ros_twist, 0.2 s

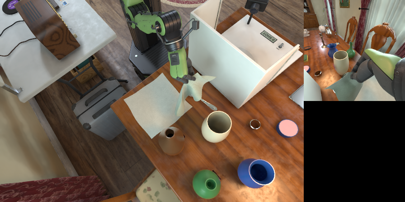R 706 -277 288, 36 30 -89, 62 -78 -1, 0, tips 13 36 124, 18 44 123, 6 45 63, -10 43 56. Camera 950 -541 983, -37 12 -92, 61 78 -14

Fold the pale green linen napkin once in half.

twist: {linear: {x: 0.000, y: 0.000, z: 0.000}, angular: {x: 0.00, y: 0.00, z: 0.00}}
gripper: {position: 0.000}
thumb: {thumb_x: 0.000, thumb_y: 0.000, thumb_z: 0.000}
index: {index_x: 0.000, index_y: 0.000, index_z: 0.000}
middle: {middle_x: 0.000, middle_y: 0.000, middle_z: 0.000}
ring: {ring_x: 0.000, ring_y: 0.000, ring_z: 0.000}
